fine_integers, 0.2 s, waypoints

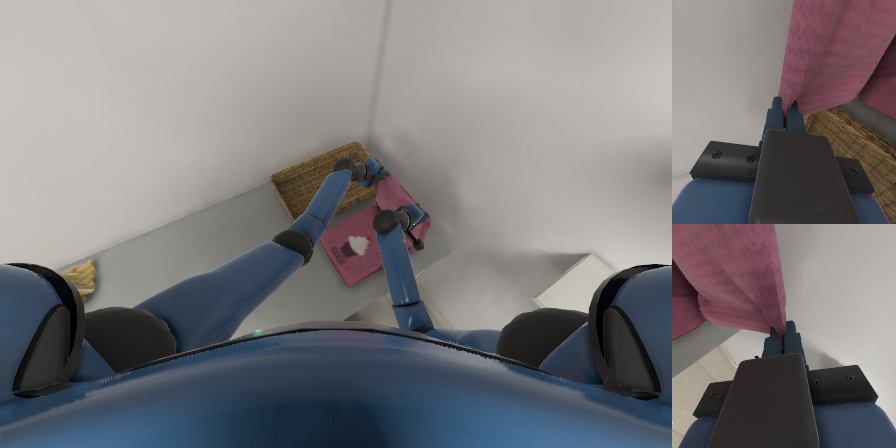R 505 -301 1087, 42 -72 -55, 28 -47 84, 8. L 698 -188 1087, 42 -72 -55, -28 47 -84, 8. Base. Head 0 60. Camera 97 0 1746, 50 0 -87, 0 -100 0
50492,-30063,108735,20869,5694,3062,759,69770,-18765,108712,-6703,24768,-13385,774,0,0,0,21,10478

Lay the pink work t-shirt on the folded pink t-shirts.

48483,-26067,105735,20917,5710,3041,569,67762,-14769,105712,-6700,24806,-13353,438,24,-36,-1,29,10478
